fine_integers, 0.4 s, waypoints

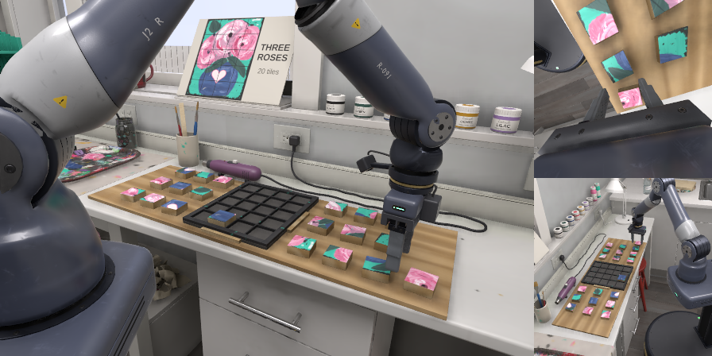R 223 -488 61, 1 0 -100, 83 -56 1, 56. Base. Camera -275 -266 381, 94 0 -35, 0 -100 1
22285,-48821,6121,27748,14639,119,5575,0,0,0

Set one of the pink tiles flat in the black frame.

20102,-52431,5721,27837,14471,-43,5575,-1,-35,-1
